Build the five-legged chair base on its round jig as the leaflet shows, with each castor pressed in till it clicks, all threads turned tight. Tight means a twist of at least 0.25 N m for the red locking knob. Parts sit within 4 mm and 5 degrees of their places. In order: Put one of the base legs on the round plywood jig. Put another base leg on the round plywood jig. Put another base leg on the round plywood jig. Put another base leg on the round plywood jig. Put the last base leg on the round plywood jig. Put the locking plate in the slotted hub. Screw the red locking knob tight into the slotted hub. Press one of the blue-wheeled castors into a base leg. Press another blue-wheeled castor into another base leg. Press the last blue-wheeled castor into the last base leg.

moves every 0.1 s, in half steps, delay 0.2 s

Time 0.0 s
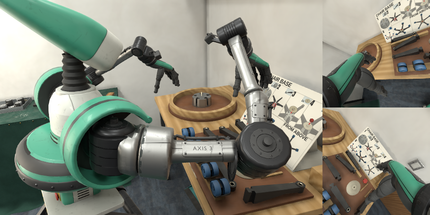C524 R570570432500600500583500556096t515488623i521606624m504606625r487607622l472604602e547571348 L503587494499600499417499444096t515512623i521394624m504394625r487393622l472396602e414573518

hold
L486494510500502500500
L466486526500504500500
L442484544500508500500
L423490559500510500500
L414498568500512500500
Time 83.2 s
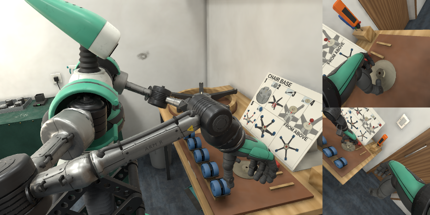C524 R543592354500600500590500543049t515515624i521579625m504579625r487580622l472581609e443559317 L573652432499600500406499534030t516484607i516422608m506456575r490460566l478461560e494601503

L499520498
hold
hold
Lt501500500
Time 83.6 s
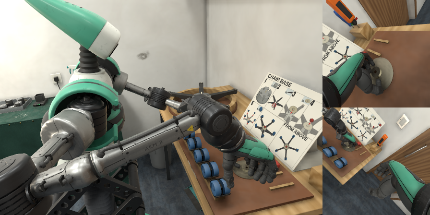C524 R543592354500600500590500543049t515515624i521579625m504579625r487580622l472581609e443559317 L573657432499600500406499534030t516484607i516423607m506456575r490460566l478461560e493602503

hold
Lt501498500i500503500
L498508501t501495499i501505500
hold
L501508502t501495500i501505501
Li500504501
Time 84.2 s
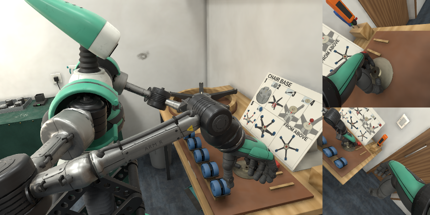C524 R543592354500600500590500543049t515515624i521579625m504579625r487580622l472581609e443559317 L573658432499600500406499534025t516481606i517426607m506456575r490460566l478461560e493602503

Li500504501
Li500504501
Lt500497500i500504501
Lt500496500i500499501
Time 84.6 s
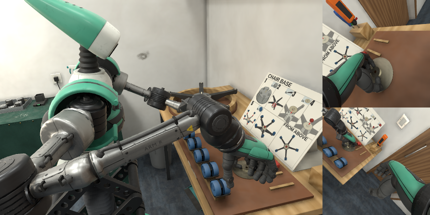C524 R543592354500600500590500543049t515515624i521579625m504579625r487580622l472581609e443559317 L574658432499600500406499534020t517478606i517431607m506456575r490460566l478461560e493602503

Lt500498500i500501500m500500499l501500499
Lt501494498i501506498m500500497r500500497l501500497
Lt501490497i502510496
Lt501490497i502511496m500500497r500500497l501500497
L498500501t501489497i502512496m500500497r500500497l501500497
L498474501m500500497r500500497
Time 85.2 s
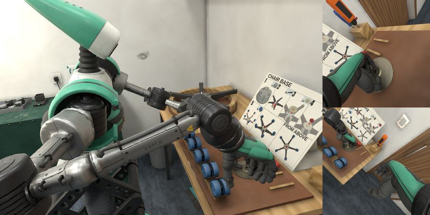C524 R543592354500600500590500543049t515515624i521579625m504579625r487580622l472581609e443559317 L573658432499600500406499534017t517476606i517432607m506456572r490460564l479461558e493602503

L497440505m500500497r500500497l500500498
L498408515500498500500m500500497r500500497l500500498
L494396531500494500500
L493402550500490500500m500500497r500499497l500499498
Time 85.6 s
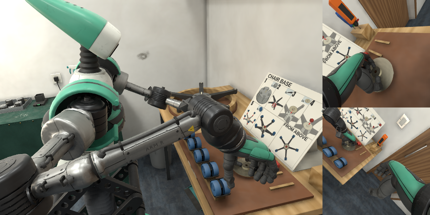C524 R544592354500600500590500543049t515515624i521579625m504579625r487580622l472581609e443559317 L573653432499600500406499534017t517476607i518432608m506456568r490460560l479461555e494601504

L491416571501486502500e499474561
L490438590501484502500e491480569
L488458603500482500500m500499498r499499499l500499499e480490574
L486476610500480500500e471498575
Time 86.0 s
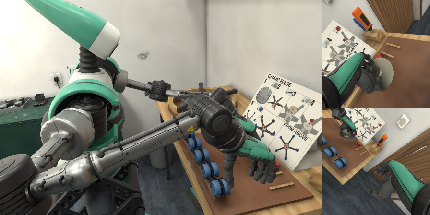C524 R543592354500600500590500543049t515515624i521579625m504579625r487580622l472581609e443559317 L572634442499600500404499528017t518476607i518432608m506456565r491459557l479460552e495596514

L486486612501480502500e467500572
L486494612501480502500r500498499l500499500e463500567
L488498612501480502500e458500564
L486498610500478500500e457498560
